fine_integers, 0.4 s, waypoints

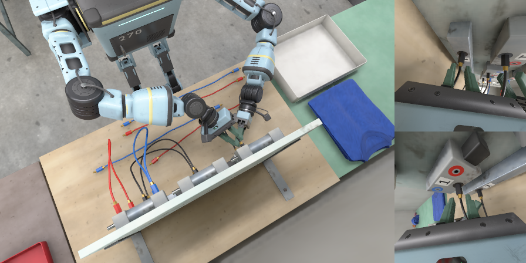R 653 107 1038, 67 48 -57, 0 -77 -64, 25. L 653 136 931, 69 -68 -25, -1 -35 94, 21. Base. Camera 783 -145 1853, -26 17 -95, 47 88 3
65301,10678,103808,-23049,3169,-8845,2525,65278,13558,93052,18238,4953,7294,2124,0,0,0

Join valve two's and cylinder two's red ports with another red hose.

58831,8429,105667,-23520,3838,-8980,2525,56975,17141,93836,18927,5820,7422,2124,18,6,1
